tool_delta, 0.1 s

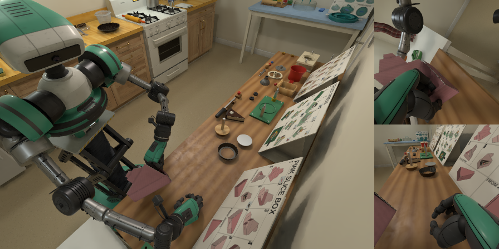R -29 749 292, -20 78 59, 92 -5 38, 21, tips 20 41 116, 21 64 125, 4 91 125, -13 94 121, -28 95 107. L -131 687 399, 24 94 -24, 72 -1 70, 0, tips 13 -40 122, 16 -56 122, 6 -45 63, -10 -43 56, -22 -42 51. Base. Camera 1658, -2 72 69, 100 2 0

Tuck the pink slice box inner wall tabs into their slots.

R500500500500500500501t500499500i500500500m500500500r500500500l500500500 L500500500t504492497i501507497m500500499r500500500l501501500 B500500500
